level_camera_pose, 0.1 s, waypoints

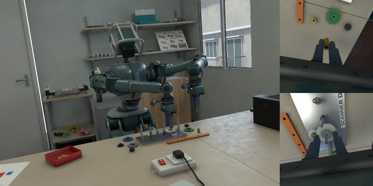R 125 421 1330, 0 100 0, -32 0 95, 33. L 291 344 1386, 0 100 0, -32 0 95, 14. Base. Camera 1233, -2 17 99, 100 10 0
R531605583500600500468500595033 L573586597500600500468500595014 B500500500

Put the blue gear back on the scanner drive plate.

R529595583500600500468500595033 L568586594500600500469500595010
